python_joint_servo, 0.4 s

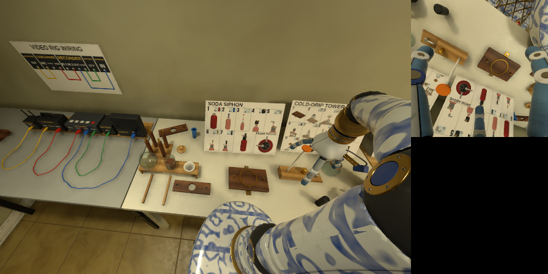R joints -7 -4 -40 119 -3 64 -121, 326 -184 1120, 0 0 -100, 0 100 0, 142, tips 0 -82 147, 71 41 147, -71 41 147. Torso joints 582. Base. Camera 16 158 1601, 63 6 -77, 10 -100 0
arm.servo_j([-0.117, -0.077, -0.691, 2.081, -0.055, 1.121, -2.119])
arm.gripper.move(0.142)
arm.move_thumb(0.000, -0.082, 0.147)
arm.move_index(0.071, 0.041, 0.147)
arm.move_middle(-0.071, 0.041, 0.147)
torso.move(0.582)
base.move(0.000, 0.000, 0.000)

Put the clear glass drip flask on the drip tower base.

arm.servo_j([-0.053, 0.133, -0.744, 1.895, 0.100, 1.149, -2.240])
arm.gripper.move(0.119)
arm.move_thumb(0.000, -0.067, 0.147)
arm.move_index(0.057, 0.033, 0.147)
arm.move_middle(-0.057, 0.033, 0.147)
